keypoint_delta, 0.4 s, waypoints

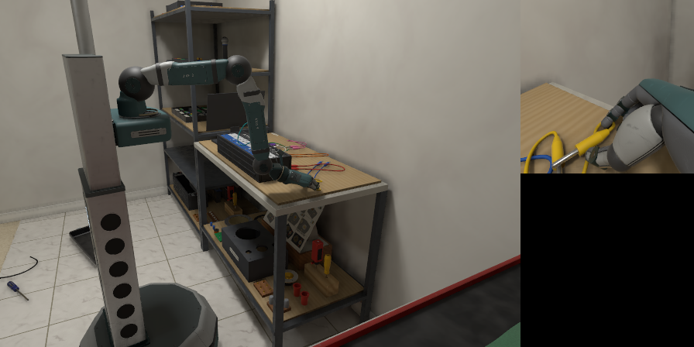R 212 532 1286, 53 60 60, 77 -4 -64, 20, tips 15 21 125, 15 69 125, 6 44 72. Base. Camera 1339, 0 35 94, 100 0 0

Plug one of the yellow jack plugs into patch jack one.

R500505500506499495494500506t500508499i500495499m500500503 B500500500
